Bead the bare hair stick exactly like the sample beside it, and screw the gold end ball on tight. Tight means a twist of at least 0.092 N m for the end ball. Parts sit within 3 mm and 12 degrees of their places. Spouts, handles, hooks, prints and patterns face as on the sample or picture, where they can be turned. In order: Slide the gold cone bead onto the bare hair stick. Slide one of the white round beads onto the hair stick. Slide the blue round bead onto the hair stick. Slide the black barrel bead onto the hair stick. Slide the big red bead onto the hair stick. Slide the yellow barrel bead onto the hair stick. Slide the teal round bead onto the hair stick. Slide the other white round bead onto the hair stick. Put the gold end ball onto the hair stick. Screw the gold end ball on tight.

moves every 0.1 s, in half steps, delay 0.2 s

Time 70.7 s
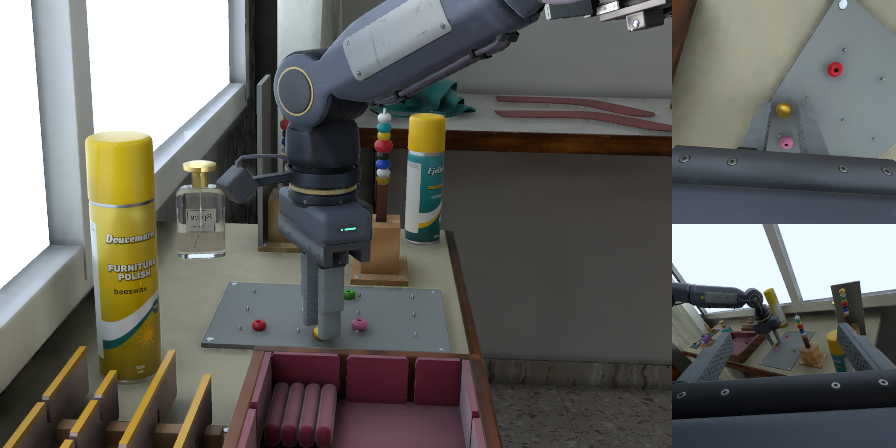C517 R577516546416507447451528582110e635441546 L500590456500600500458500591027e553494413

hold
L502498498500500500473
hold
hold
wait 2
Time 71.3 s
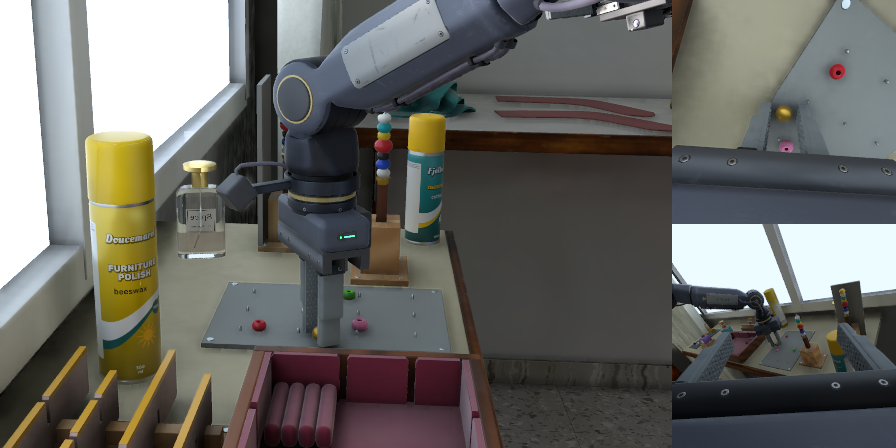C517 R577516546416507447451528582110e635441546 L500591456500600500458501591027e552494413

hold
L502496500
L502488500
L502474502500498502500
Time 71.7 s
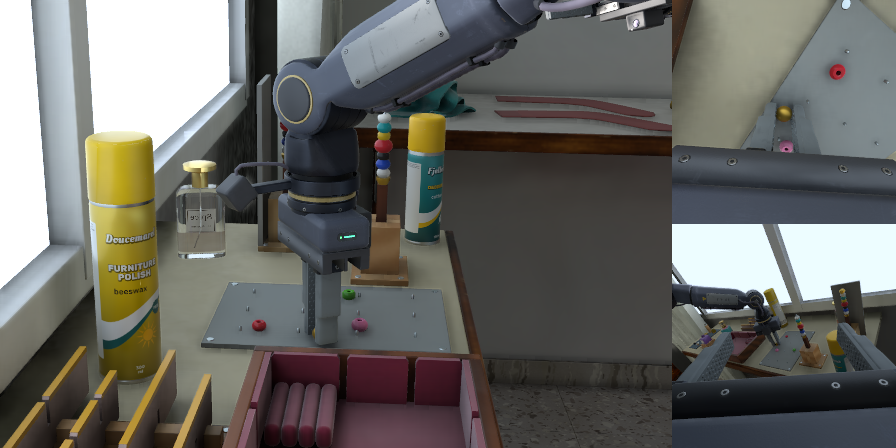C517 R577516546416507447451528582110e635441546 L499591456500600500458501591016e552494413

L505458510500492502500
L509444521500484500500
L512438533500474498500
L515438541500466500500
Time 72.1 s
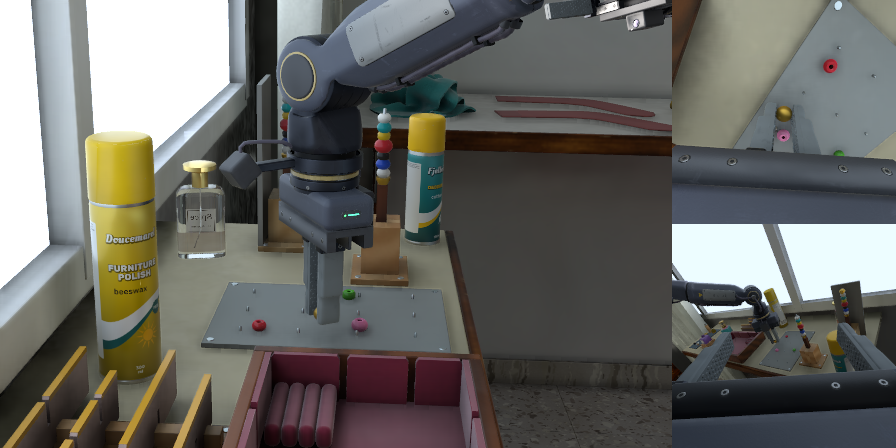C517 R577516546416507447451528582110e635441546 L500583458500600500452500588016e554489413

L515444541500462500500
L515450539500462500500
L513454539500462500500
L513458537500464500500
